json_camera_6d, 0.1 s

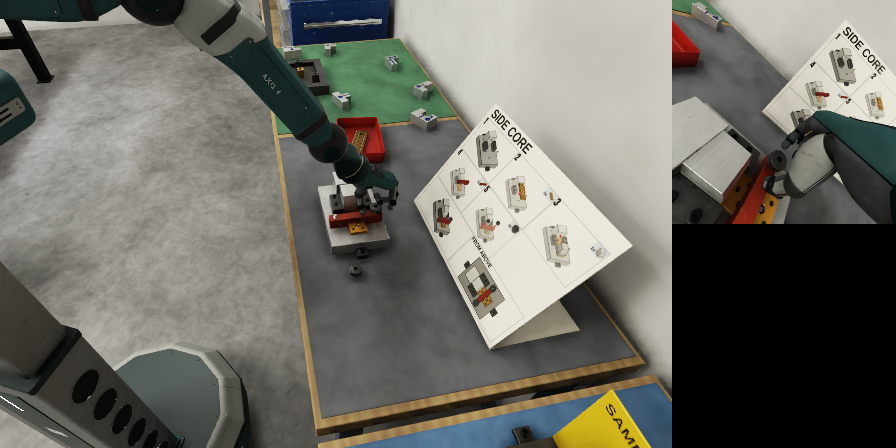R 93 -39 922, 0 68 73, 98 -15 14, 31, tips 15 16 124, 15 81 126, 6 43 74. Base. Camera 710, 0 -69 -72
{"arm": {"position": [0.093, -0.039, 0.922], "rotation": [-0.207, -0.717, 0.665, 0.978, -0.152, 0.140], "gripper": 0.031, "thumb": [0.015, 0.016, 0.124], "index": [0.015, 0.081, 0.126], "middle": [0.006, 0.043, 0.074]}, "base": [0.000, 0.000, 0.000]}

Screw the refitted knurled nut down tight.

{"arm": {"position": [0.093, -0.040, 0.923], "rotation": [-0.315, -0.637, 0.703, 0.948, -0.241, 0.207], "gripper": 0.030, "thumb": [0.015, 0.015, 0.124], "index": [0.015, 0.078, 0.126], "middle": [0.006, 0.044, 0.074]}, "base": [0.000, 0.000, 0.001]}
